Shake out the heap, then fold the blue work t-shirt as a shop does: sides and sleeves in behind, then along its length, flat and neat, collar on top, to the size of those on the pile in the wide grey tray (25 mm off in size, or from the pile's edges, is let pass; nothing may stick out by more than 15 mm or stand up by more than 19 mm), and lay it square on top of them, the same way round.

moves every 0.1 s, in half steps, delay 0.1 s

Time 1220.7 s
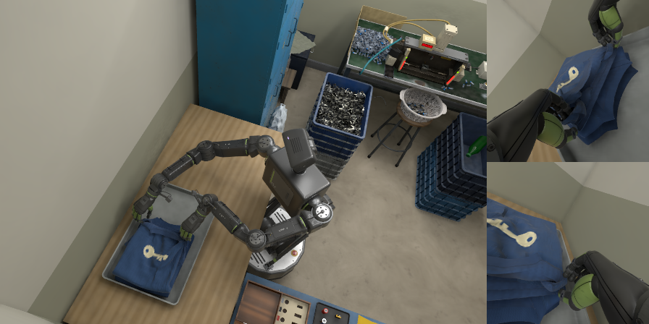C557 R412902410494596474430477432024t515527624i521566626m504566625r488566621l472568609e485863494 L468902394494596474575521563024t515473625i521434625m504434625r487434622l473432609e548855371

Rt500496500r500505500l500505500 L505496503l500495500
hold
hold
hold
R504488499504500499500 L504488499502500500500
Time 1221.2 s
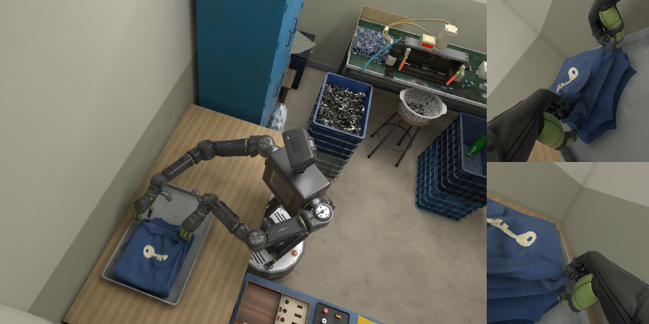C557 R412902411494596474430477432032t515524624i521570625m504570625r488571621l472573609e485863495 L468902395494596474575522563031t515476624i521430625m504430625r487429622l473427609e548855371

R504474501508500497500 L504476501506502497500
R504464501509500496500 L504466501509502496500
R504464501511500496500 L504464499511502496500
R504464499511500496500 L504464499511502496500
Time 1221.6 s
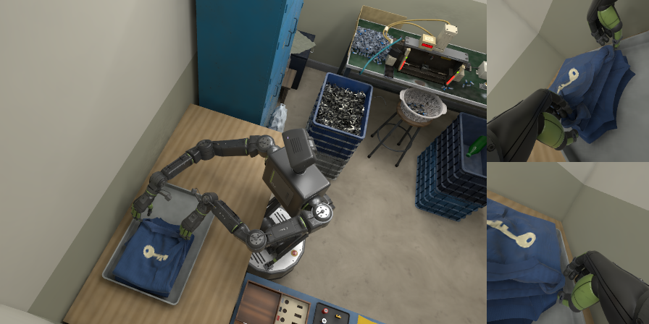C557 R412897411496598480429483431032t515524624i521570625m504570625r488571621l472573609e483859493 L468897395496598479576517563032t515476624i521430625m504430625r487429622l473427609e548852369

R504464499512500498500e493468483 L504466499511502496500e501474492
R504466501512500498500 L504466501511502496500e499462492
R503464504509500496500 L506464501509502496500e501466492
R504472501508500497500 L504472501508502497500e501482496
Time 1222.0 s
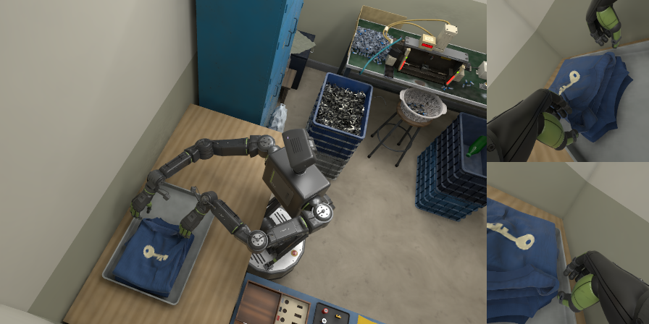C557 R412890412498599488429490430032t515524624i521570625m504571625r488571621l472573609e482852489 L469890395499599487577509563032t515476624i521430625m504430625r487429622l473427609e548846367

Le500492500
hold
hold
hold
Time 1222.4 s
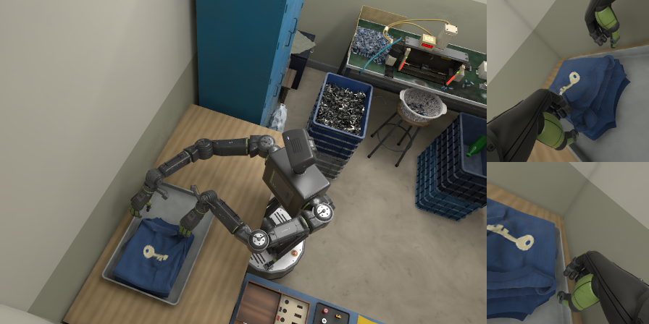C557 R412888412499600491429493430032t515524624i521570625m504571625r488571621l472573609e482851488 L469888396500599490578507562032t515476624i521430625m504430625r487429622l473427609e549844367

L504498499
hold
R505496503 L504498501 B501501500
R505496507 L505498507 B503502500
R508498511 L508498513 B505504500
R509498515 L509498515 B507505500
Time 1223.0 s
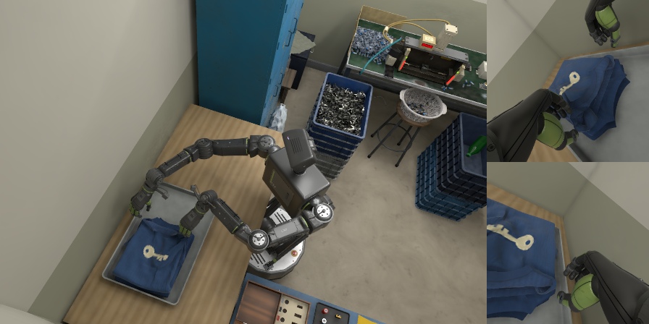C557 R412888412499600491429493430032t515524624i521570625m504571625r488571621l472573609e482852489 L469888396500599490578507562032t515476624i521430625m504430625r487429622l473427609e548845366

R509498519 L509498517 B508506500
R510496523 L512498522 B510508500
R512496524 L513498526 B511509500
R515496526 L513498526 B511509500
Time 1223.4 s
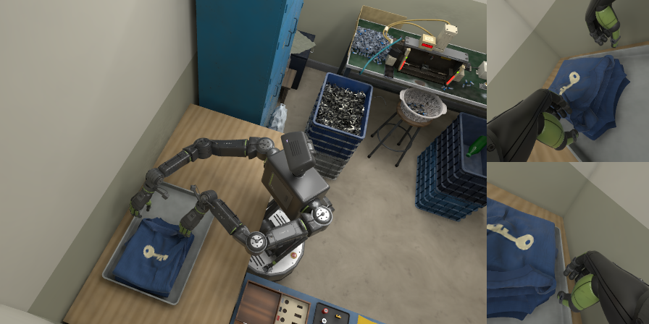C557 R412888412499600491429493430032t515524624i521570625m504571625r488571621l472573609e480852490 L469888396500599490578507562032t515476624i521430625m504430625r487429622l473427609e545845363

R515498528 L513498526 B512509500
R514496530 L514496530 B512509500
R513496528 L514498530 B512509500
R513498526 L513498526 B511509500
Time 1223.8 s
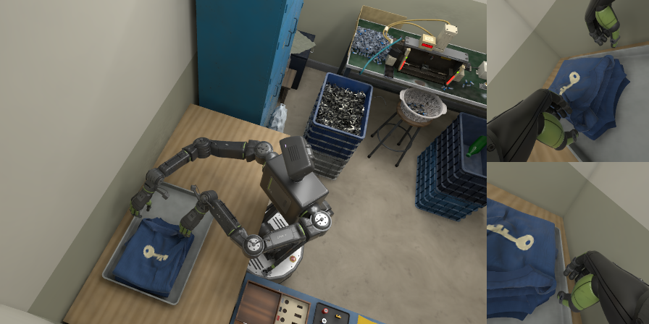C557 R412888412499600491429493430032t515524624i521570625m504571625r488571621l472573609e479853491 L469888396500599490578507562032t515476624i521430625m504430625r487429622l473427609e543845361

R512498524 L512498524 B511509500
R512496522 L512498522 B510508500
R512496520 L509498519 B509506500
R509498517 L507496517 B507505500
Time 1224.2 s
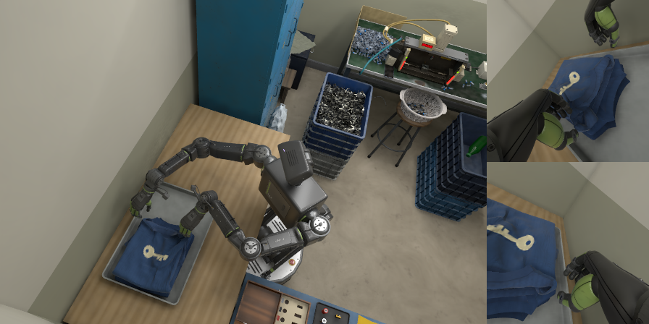C557 R413888412499600491429493430032t515524624i521570625m504571625r488571621l472573609e479853492 L469888395500599490578507562032t515476624i521430625m504430625r487429622l473427609e539846357

R506498513 L506496513 B505504500
R505496507 L507498507 B503503500
L506498501
hold
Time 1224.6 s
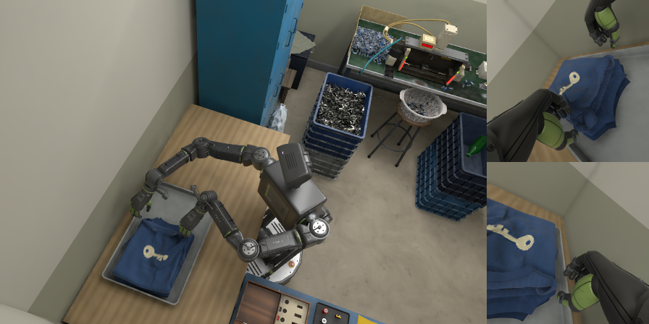C557 R412888412499600491429493430032t515524624i521570625m504571625r488571621l472573609e479853491 L469888396500599490578507562032t515476624i521430625m504430625r487429622l473427609e538846356

hold
hold
hold
hold
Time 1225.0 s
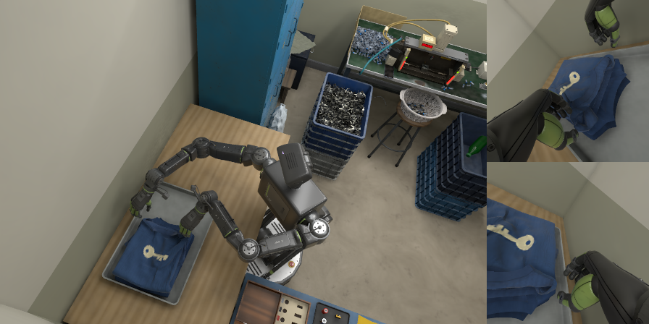C557 R412888412499600491429493430032t515524624i521570625m504571625r488571621l472573609e478853491 L469888396500599490578507562032t515476624i521430625m504430625r487429622l473427609e539846357

R508514474511498494500t500504500m500499500r500497500l500497500 L486494478508494499500t500503500i500497500m500497500r500497500l500497500e499480496
R512532451522496488500t500510498i500497499m500497499 L470490459515488495500e501464492
R513540437528494485500t500504499i500499500m500499499 L462486448519486494500e501468492
R510532441526494485500t501509498i500496499m500497499 L467488451518488497500e499484496
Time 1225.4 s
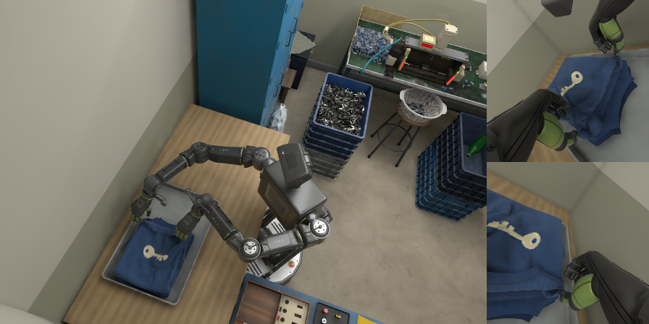C557 R414893404507600504431507428023t515530623i521568625m504568625r488568621l472570609e476853478 L464887389503600499573498568037t515479624i521427625m504427625r487427622l472425609e539840355

R510524466517496491500t500499500i500501500m500500501 L481494471510492498500
Rt500504499i500498500m500499500 L497494492504496501500
Rt501508498i500496500m500497500
Rt500494501i500499501m500499500
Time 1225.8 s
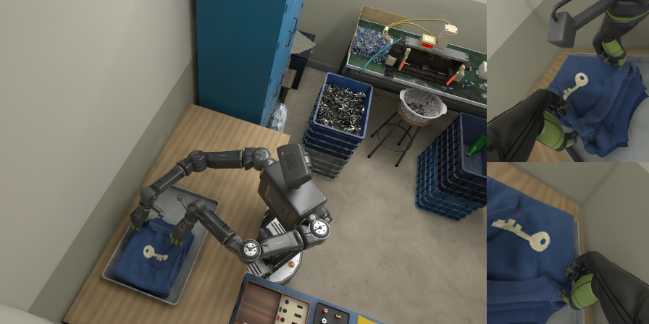C557 R415897401511599511433516428017t516535622i521566625m504567625r488568621l472570609e476852470 L461886386503600504571495571037t515479624i521427625m504427625r487426622l472424609e539840354

R504496497i500501501
R503498495 L501502496
R506504497 L502512498
R506510501 L502522502
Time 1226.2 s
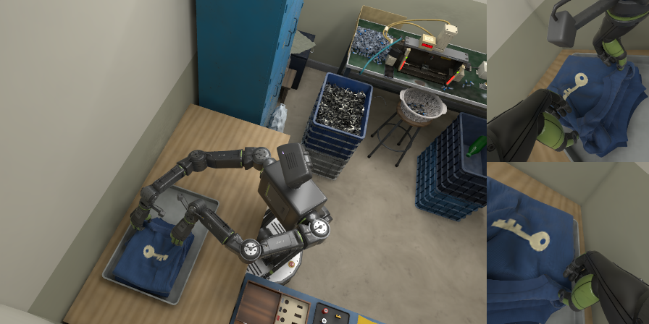C557 R415897400511599511433515428025t515527624i521567626m504567625r488568621l472570609e476852470 L461887385503600504571495571037t515479624i521427625m504427625r487426622l472424609e539840354

R507514503 L503526504
R509516503 L502530502498500500500
R508516501 L500530500
R508514501500502500500 L500528500
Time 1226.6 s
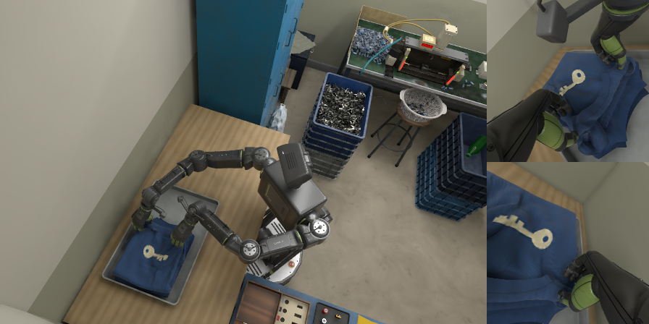C557 R416901401511599511433515428026t515526624i521567626m504567625r488568621l472570609e476854471 L460894386503600503571495571037t515479624i521427625m504427625r487426622l472424609e539845355

L502516500
L504504499500502500500
hold
R504498499 L504498499500500500500
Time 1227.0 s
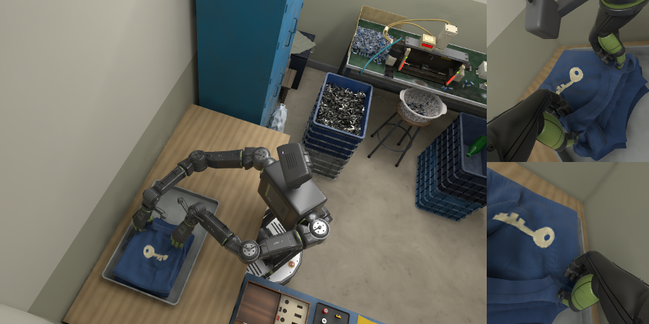C557 R417902401511599511432515428026t515526624i521567626m504567625r488568621l472570609e476855472 L460897386504600503571495570037t515479624i521427625m504427625r487426622l472424609e539846355

hold
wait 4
R502502500502498500500 L502498500
R502506502t500504501i500494500m500495501r500495500l500495500 L502500500502500500500t500494500i500505500m500504500r500505500l500505500
R502504502
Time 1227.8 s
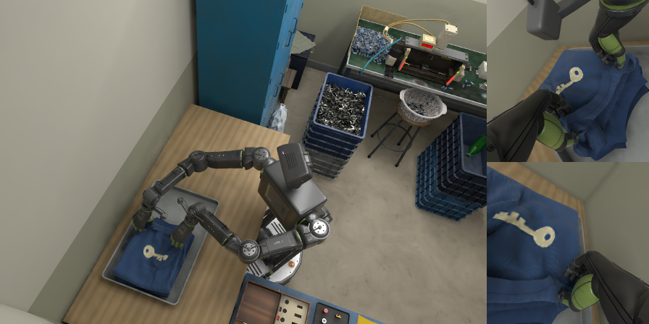C557 R417903401511599512433516428025t515527624i521566626m504566625r488567621l472569609e476855471 L460897386504600503571495570036t515478624i521428625m504427625r487427622l472425609e539846355

Rt500504500i500494500m500495500r500495500l500494500 Lt500494500i500505500m500504500r500505500l500505500
R504498499t500505500i500493500m500493500r500495500l500494500 Lt500495500i500505500m500504500r500505500l500505500
Rt499505500i500494500r500495500l500494500 Lt500496500i500505500m500504500r500505500l500505500
Ri500493500m500494500r500495500l500494500 Lt500496500i500505500m500504500r500505500l500505500
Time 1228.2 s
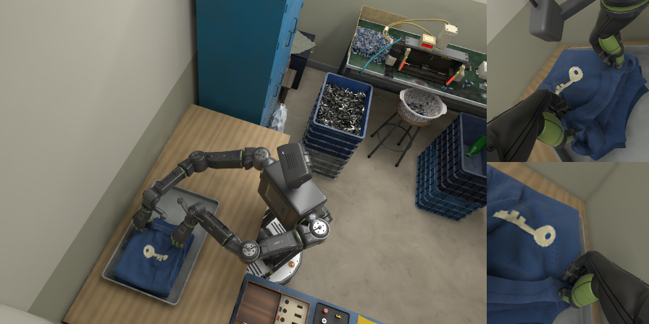C557 R417904401511599512433516428011t515532625i521558626m504558626r488560622l472561610e476855471 L460897386504600504571494570022t515471625i521435625m504433625r487434622l472432609e539846355

Rt500505499i500493499m500493499r500495500l501494500 Lt500496500i500505500m500504500r500505500l500505500
Rt500506499i500493499m500493499r500495500l501494500 Lt500495500i500505500m500504500r500505500l500505500
Rt500506500i500493499m500494500r500495500l500494500 Lt500495500i500505500m500504500r500505500l500505500
Ri500494499m500495500r500495500l500494500 Lt500495500i500505500m500504500r500506500l500505500
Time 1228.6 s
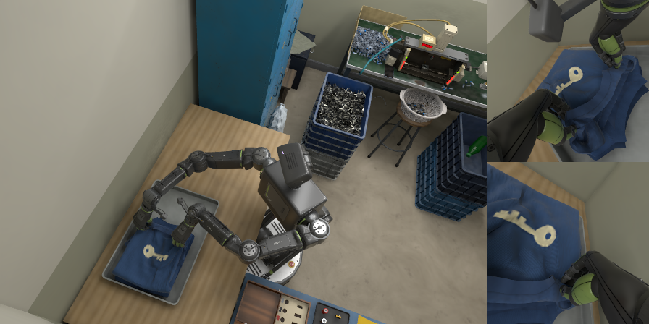C557 R417904401511599512433516428000t515536625i521551626m504551626r487554622l472554610e476855471 L460897386504600504571494570012t515466625i521441626m504438625r487441622l472439609e539846355

Rt500506500m500495500r500495500 Lt500495500i500506500m500504501r500506500l500505500
Rt500508499m500496499r500495500 Lt500495500i500506500m500504501r500506500l500506500
Rt501517494i499492497m501495497r500495500 Lt500494500i500506500m500505500r500506500l500506500
Rt503529488i498485494m501491495 Lt500494500i500507499m500506500r500506500l501506500
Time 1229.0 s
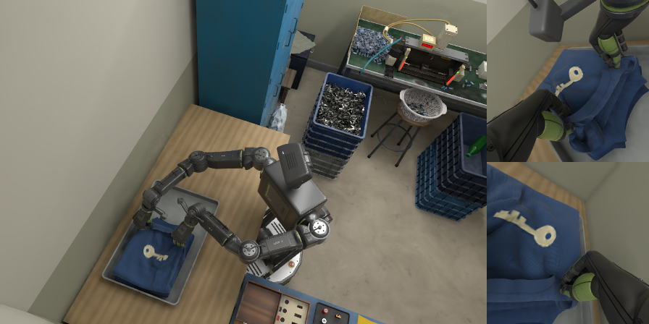C557 R417904401511599512433516428000t515537626i522550625m504549627r487549622l472550610e476855471 L460897386504600504571494570002t515461625i521446626m504443626r487448622l472446609e539846355

R502498500t505538480i497480490m501488493 Lt500493499i500508498m500506499r500505500l501506500
Lt500492499i500507498m500506500
Rt505535482 Lt501496499i500504499m500506500
Lm500506499
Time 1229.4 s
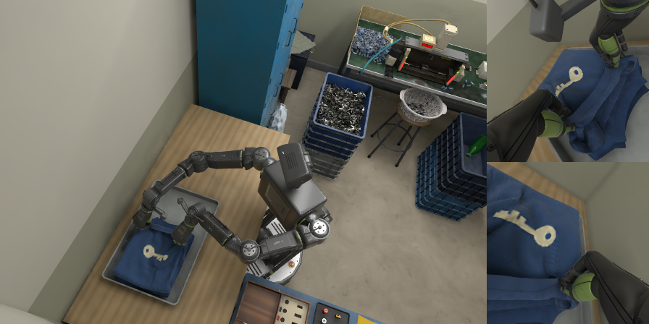C557 R417904401511599512433516428000t516540625i521547624m508550627r487547622l472550610e476855471 L460897386504600504571494570000t514462626i522448626m504448627r487453622l473451609e539846355

Lt502480494i498512496m501506497
Lt503467487i497518492m501508495
Lt505457480i497523489m501511493
Lt505459480
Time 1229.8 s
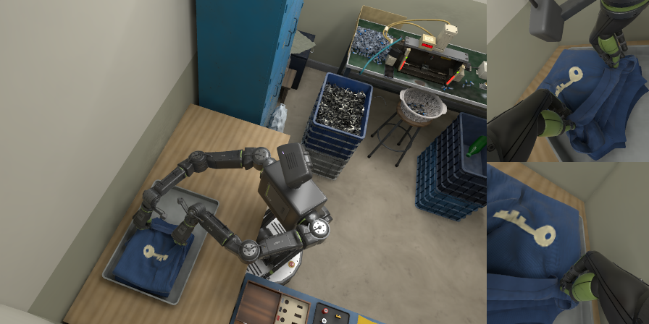C557 R417904401511599512433516428000t516540625i521547624m508550627r487547622l472550610e476855471 L460897386504600504571494570000t515459626i523448626m503450626r487453622l473452609e539846355

hold
Lm503510495
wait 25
R504496499
R502488500
R500478498
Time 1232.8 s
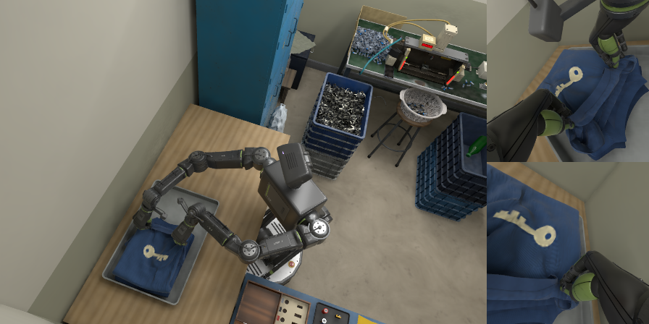C557 R417903401511599512433516428000t516540625i521547625m508550627r487547622l472550610e476855471 L460897386504600504571494570000t514458625i522447626m502450626r487453622l473452609e539846355

R501474496
R501474496498502502500t503534482m497488493r500501500 L504496501
R501476496t501523489i498492496m497495495r499506501l499505500 L506494509
R503480495500500500500t499499498i500511502m497509499r499515501l498513501 L506492519
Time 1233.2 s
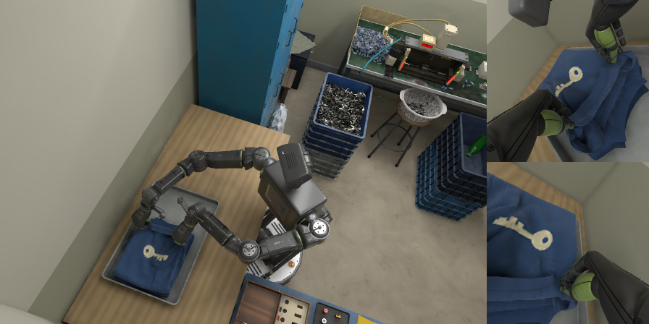C557 R416898400510599511432515428000t516540625i521548625m507550627r487548622l472550610e476853471 L461897387504600504571494570000t514458625i522447626m502450626r487453622l473452609e539846356

R505482495t499484500i500520501m497519501r500522500l499521501 L506490523498498500500
R503484495t499479501i500520501m498515500l501518500 L508492521
R504488497t500482501i500516500m499514499r501510499 L507496519
Rt500493500m500506498r501505499l501505499 L506500519
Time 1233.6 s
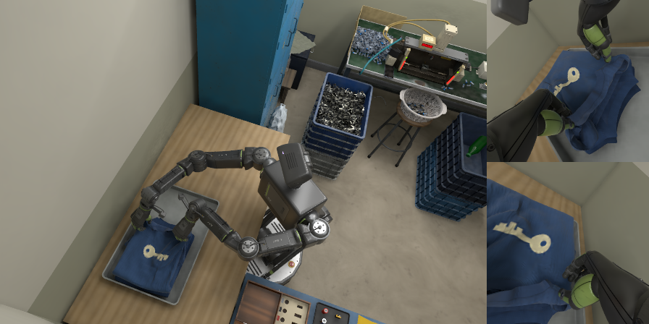C557 R416896399511599511432516428030t515523625i521569626m504568626r487569622l472571610e476852470 L461896391504600503570495571000t514457625i522447626m502450626r487453622l473452609e538846359

Ri500502499 L505504517
L507504517
hold
L505498503
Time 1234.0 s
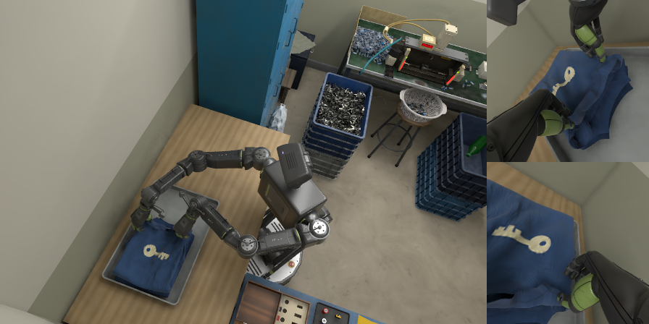C557 R416895399511599511432516428035t515522624i521571625m504572625r488572621l472574610e476852470 L462897395504600503570495571000t514457625i522447626m502450626r487453622l473452609e537846361

hold
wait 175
R520500498500498500500t500494500i500506500m500506500r500506500l500506500 L503504504502512502500e499498494
R536504498500496500500 L503510506502524502500
R542504498500496500500 L505512505502528500500
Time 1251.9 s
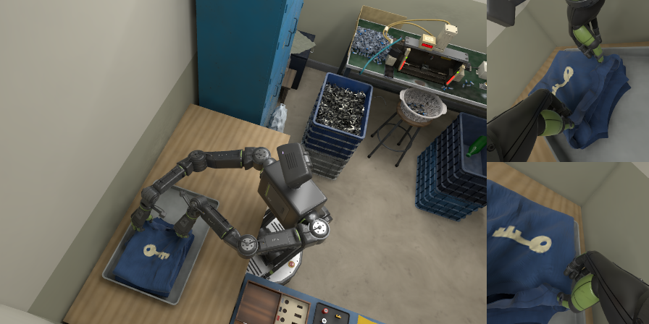C557 R419896399511599511433516427040t515519625i521574625m504575625r488575621l472577610e476853472 L462898395504600503574495567000t513457625i522447626m501450626r487453622l473452609e538846359

R538504499500496500500 L503510508502526500500
R526514499 L503512508500518500500
R512524500 L503512506
R506530501 L503512506
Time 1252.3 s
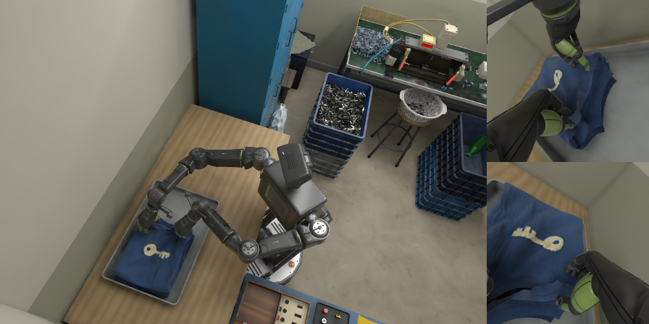C557 R425899399510599512435516426046t515516624i521577625m504577625r488578621l472579610e476855476 L462900397505600503584495554000t513457625i522447626m501450626r487453622l473452609e539848357

R506526501 L503510506
R506514501 L505506503
R504504501
hold
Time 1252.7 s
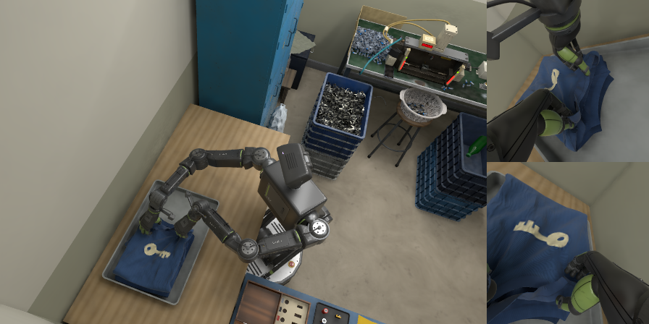C557 R426904399510599512435516426046t515516624i521577625m504577625r488578621l472579610e477857476 L462902398504600503584495554000t513457625i522447626m501450626r487453622l473452609e539849357

Rm500500501
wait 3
R500498502
hold
R502498500
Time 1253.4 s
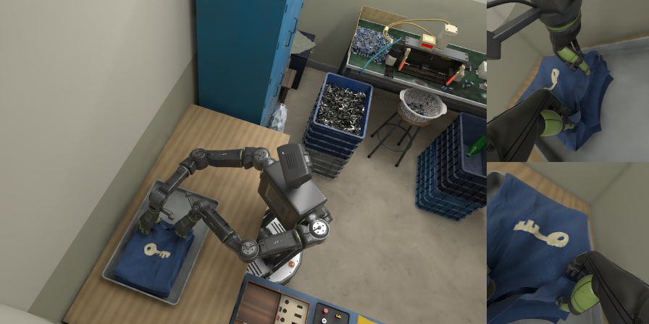C557 R425904399510599512435516426047t515516624i521577625m504577626r488578621l472579610e477857476 L462902398504600503584495554000t513457625i522447626m501450626r487453622l473452609e539849357

Rm499500500
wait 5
Rm500500499
hold
hold
hold
Rm500500501
hold
hold
hold
hold
Rm501501500
hold
hold
hold
hold
Rm499500500
R504498501
R507498505
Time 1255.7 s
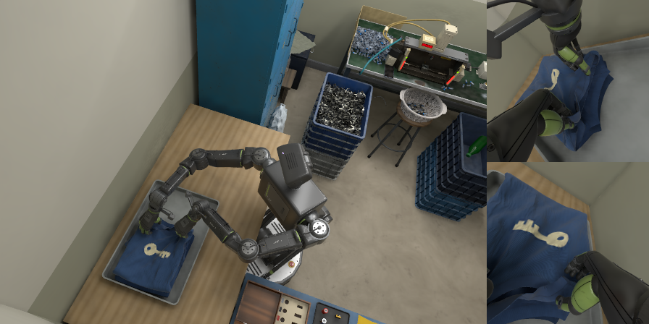C557 R425904399510599512435516426047t515516624i521577625m504577625r488578621l472579610e477857476 L462902398504600503584495554000t513457625i522447626m501450626r487453622l473452609e539849357

R510498508
R512498510
R512498508500498500500e500494512
R512498508
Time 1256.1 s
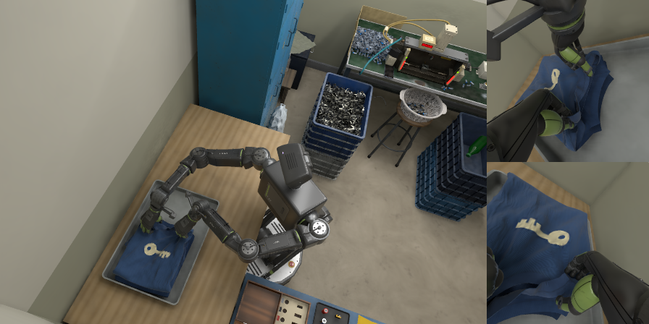C557 R427904401510599512435515426047t515516624i521577625m504578625r488578621l472579610e477857479 L462903398504600503584495554000t513457625i522447626m501450626r487453622l473452609e539849357

R511496506t500509500i500492500m500492500r500492500l500494500
R507496503t500506499i500498500m500499500r500494500l500495500
R502492498t500501500m500499500r500498500l500499500
Rt500504500i500496500m500495500r500496500l500496500
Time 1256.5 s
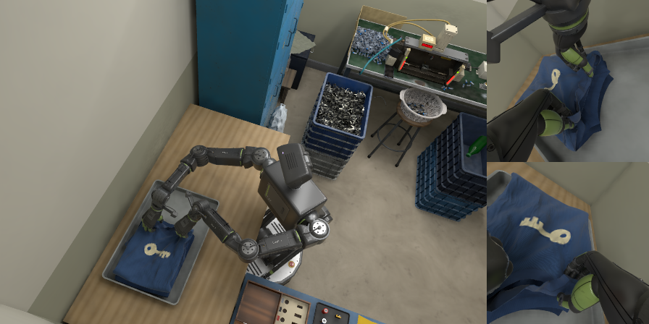C557 R428904402510599512435516425038t515521624i521574625m504575625r488573621l472575610e477857481 L462902398504600503584495554000t513457625i522447626m501450626r487453622l473452609e539849357

R501492496t500503500i500496500m500495500
R499492496t500504500i500496500m500495500l500497499
R500490498t500506499i500497500r500495500l500495499
R500492498t501517496i500491498m500496499l500495500
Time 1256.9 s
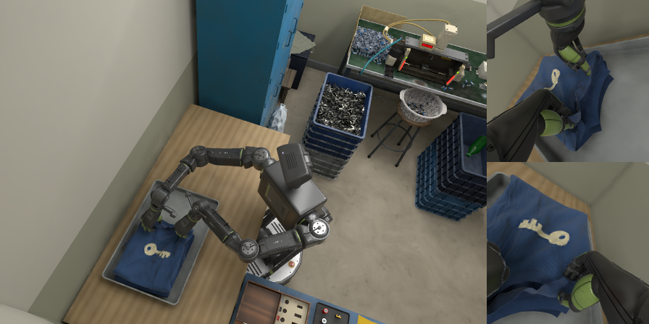C557 R427902402510599512435516425029t515525624i521569625m504569625r488568621l472571609e477856480 L462902398504600503584495554000t513457625i522447626m501450626r487453622l473452609e539849357

R502492498t500503500i500496500m500495500r500496500l500495500
R502494498t500500501i500497500r500496500l500495500
R502496498t499497502i500499501m500496500r500496500l500495500
R502496498t500501501i500497500m500495500r500496500l500495500
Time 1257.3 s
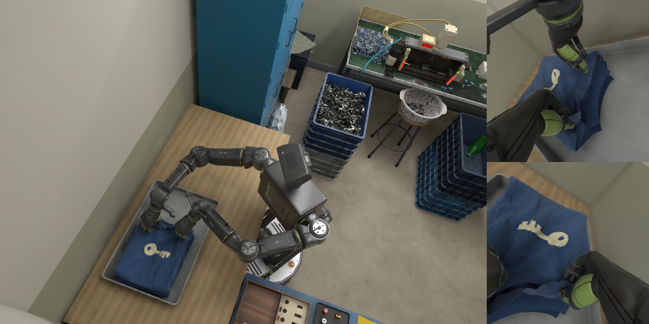C557 R427902401510599512435516425019t515530624i521564625m504564625r488563621l472564609e477856479 L462902398504600503584495554000t513457625i522447626m501450626r487453622l473452609e539849357

R502496498t500503500i500496500r500496500l501495500
R500496498t500504500i500496500m500496500r500496500l501495500
Rt500504500i500496500m500495500r500496500l500495500
R502496498t500504500i500496500m500495500r500496500l500495500
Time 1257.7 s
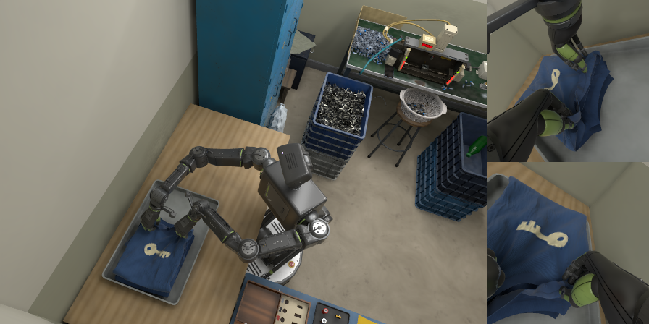C557 R426901401510599512435516425010t515534624i521559625m504558625r488558621l473558609e477856479 L462902398504600503584495554000t513457625i522447626m501450626r487453622l473452609e539849357

R502496498t500504500i500496500m500495500r500496500l500495500
R502496498t500504500i500496500m500495500r500496500l500495500
R502496498t500504500i500496500m500495500r500496500l500495500
Rt500505500i500495500m500495500r500495500l500496500
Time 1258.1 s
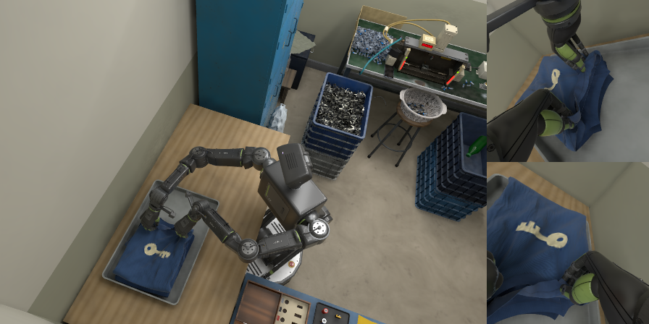C557 R426901400510599512435516425002t515538625i521555626m504553626r488553622l472552609e476856478 L462902398504600503584495554000t513457625i522447626m501450626r487453622l473452609e539849357

Rt500506500i500495500m500494500r500495500
Rt500508499i500493499r500495500
Rt500506498i500493498m501497498
Rt502521493i499489496m501492496
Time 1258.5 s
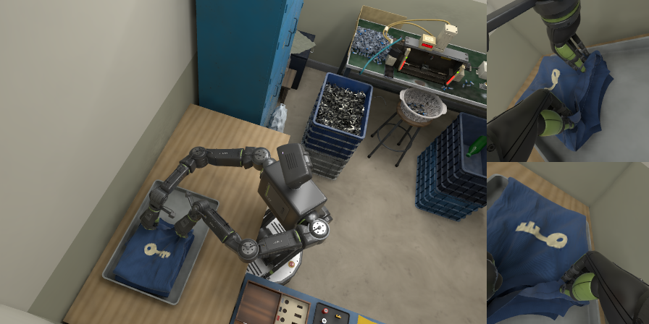C557 R426901400510599512435516425000t515537626i521552626m504552627r488547622l472549609e476856478 L462902398504600503584495554000t513457625i522447626m501450626r487453622l473452609e539849357

Rt503533486i498483493m501489494
Rt505540480i498479490m501486493
hold
Rt505539480
hold
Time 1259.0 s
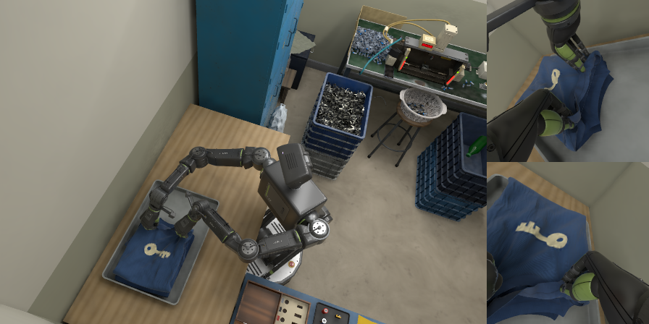C557 R426901400510599512435516425000t516538626i520551626m509552628r488547622l472549609e476856478 L462902398504600503584495554000t513457625i522447626m501450626r487453622l473452609e539849357

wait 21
L504498501t506463482i497524489l500499500
L506498501t505476489i498513494m503503496r500494501l499495501
L509498503t502502498i499495499m502489499r499484501l498482501
Lt502518499i499482499m501479500r499477500l499475500
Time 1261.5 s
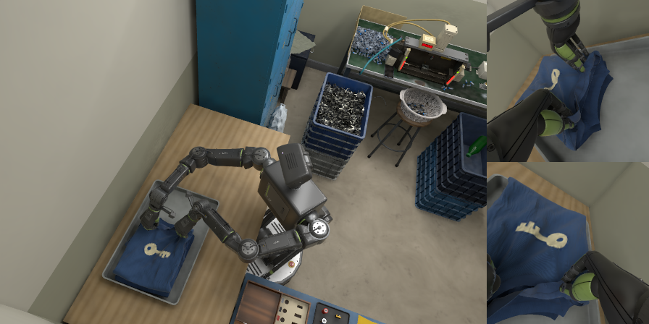C557 R426901400510599512435516425000t516538626i520551626m509552628r488547622l472549609e476856478 L463902398504600503584495554000t513456625i521445627m503446625r487447623l472445610e539849357

L506496501t503522500i500481499m501484500r500484499l501483500
L506496501t501525499i500482498m501485500r501492499l501493499
L507496503t500512500i500493500m501494500r501494499l501495499
L506496501t499504500i500499500
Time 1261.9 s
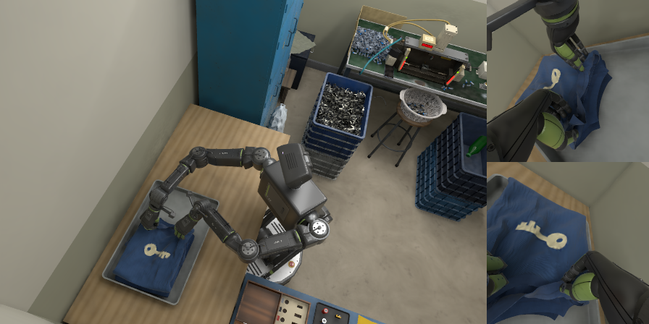C557 R426901400510599512435516425000t516538626i520551626m509552628r488547622l472549609e476856478 L463902399504600503584494554041t515481624i521425625m504427625r487430622l472428610e539849357

L506496501t500499501i500502501
L506496501t500498500
L507498503
L507498503
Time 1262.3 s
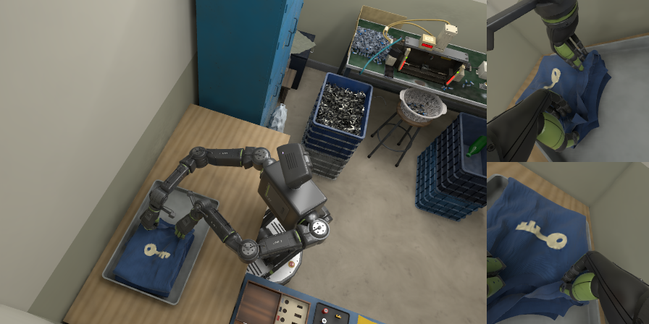C557 R426901400510599512435516425000t516538626i520551626m509552628r488547622l472549609e476856478 L464902399504600503584495554038t515480624i521427626m504426625r487426621l472424609e539849357

R502498500502502500500 L509498503
hold
hold
L504494499
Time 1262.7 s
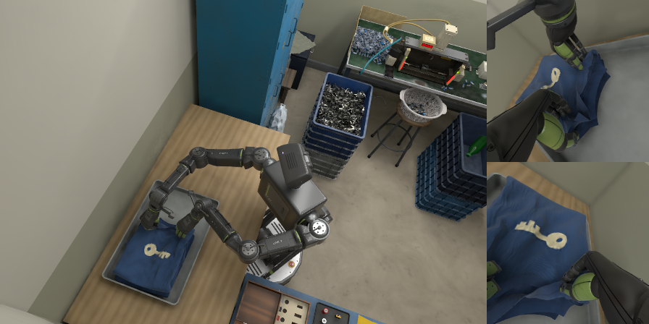C557 R426901400511599512435516426000t516538626i520551626m509552628r488547622l472549609e476855477 L465902400505600503584495554038t515480624i521427626m504426625r487426621l472424609e539849357

L506482501
L506468501
R504496499 L508464499
L508462499e501478496
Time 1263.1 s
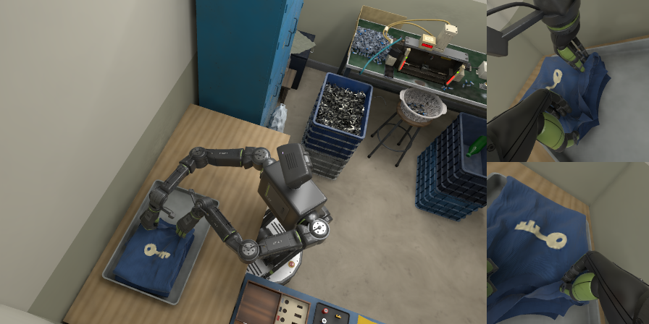C557 R426901400511599512435516426000t516538626i520551626m509552628r488547622l472549609e476855477 L466897400504600503584495554038t515480624i521427626m504426625r487426621l472424609e539847356

L508464501e500474498
L508464499i500502500r500502500l500502500
R505498503 L516468485500498500500t500495499i500504499m500502499
R503490506 L521464470500496502500t499500500i500501500m500501500
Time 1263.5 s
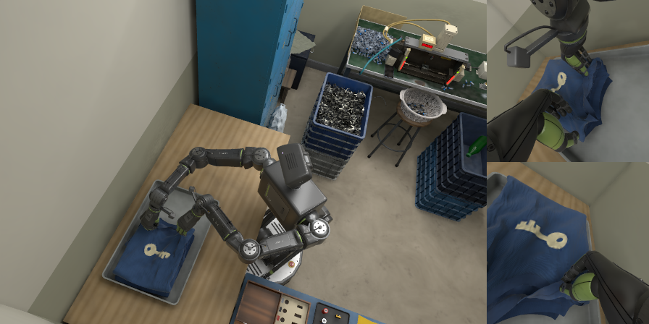C557 R426901401511599512435516426000t516538626i520551626m509552628r488547622l472549609e476855478 L467890399504600503584495554036t515479624i521429625m504427625r487428621l472425609e539842354

R503492508 L524470463500494500500t500494499i500503499m500502499
R503492508 L524472463500494500500t500502500i500499500m500499500e513474469
R503492508 L524470465500494500500t501496500i500503500m500501500e515460469
R503492508 L523472467500494500500t501492499i500504500m500502500
